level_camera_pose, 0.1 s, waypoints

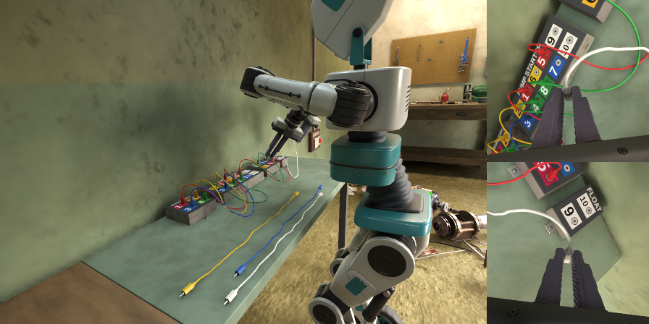R 292 290 1464, -39 86 33, -20 -43 88, 13. L 101 290 1148, -53 81 24, 85 51 14, 13. Base. Camera 450, -2 27 96, 100 7 0
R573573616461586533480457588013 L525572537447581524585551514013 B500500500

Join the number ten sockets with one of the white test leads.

R566571621453585524484465592000 L521571546456582536590540519000
